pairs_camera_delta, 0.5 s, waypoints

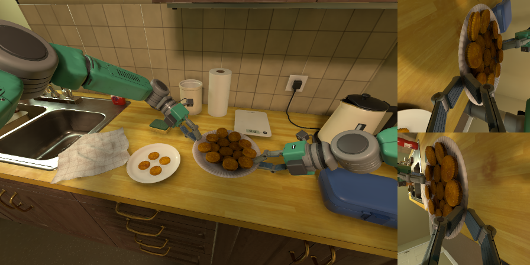R 185 92 496, -68 23 70, 51 83 22, 4. L -5 20 587, 68 73 4, 51 -43 -75, 4. Base. Camera 489, 0 -79 -62

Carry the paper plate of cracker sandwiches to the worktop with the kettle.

R: position x=+46 y=-40 z=+76 rotation rx=+0.6 ry=-14.3 rz=-11.6 grip=-4 | L: position x=+18 y=+3 z=+21 rotation rx=-0.2 ry=-15.1 rz=-11.3 grip=-4 | base forward=+0 left=+0 turn_left=+0.0
